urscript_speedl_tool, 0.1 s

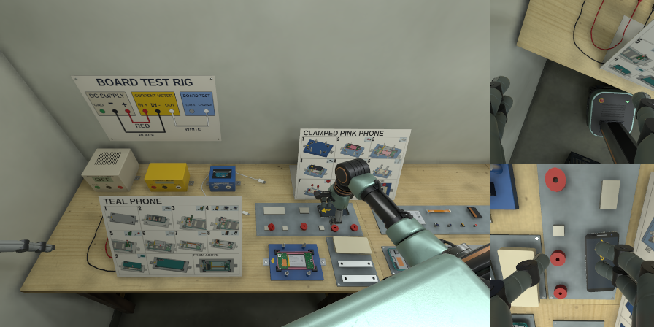R 306 748 411, 0 100 0, -6 0 100, 49, tips 0 -34 146, 12 33 147, -12 33 146. L -524 523 172, -6 98 17, 94 0 34, 126, tips 0 75 145, 12 -74 147, -12 -74 147. Base. Head -20 49. Camera 833, 0 76 65, 100 0 0

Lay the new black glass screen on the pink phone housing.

speedl(in_tool([-0.139, 0.128, 0.020, 0.00, 0.00, 0.00]), a=5) # right
rq_move(155) # right
set_thumb([0.000, 0.000, 0.000]) # right
set_index([0.000, 0.000, 0.000]) # right
set_middle([0.000, 0.000, 0.000]) # right
speedl(in_tool([0.000, 0.004, -0.001, 0.00, 0.00, 0.00]), a=5) # left
rq_move(0) # left
set_thumb([0.000, 0.000, 0.000]) # left
set_index([0.000, 0.000, 0.000]) # left
set_middle([0.000, 0.000, 0.000]) # left
set_base([0.000, 0.000, 0.00])
set_head([0.00, 0.00])
